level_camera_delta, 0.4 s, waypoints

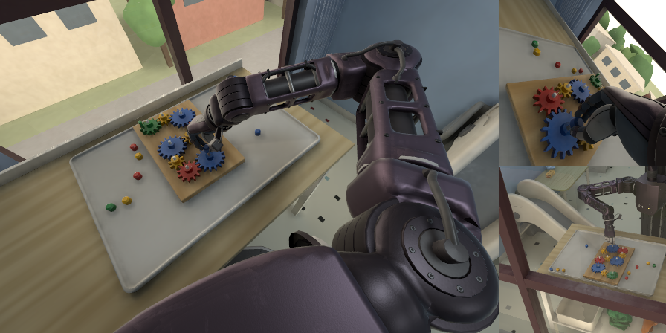R -118 402 305, 0 100 0, -91 0 41, 14, tips 13 24 105, 20 50 105, 5 50 105, -9 35 48, -18 35 44. Base. Camera 493, 0 86 52, 100 0 0

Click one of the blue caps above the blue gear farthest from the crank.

R501507500500500500486t501509498i499496499m500496499r500500500l500500500 B500500500
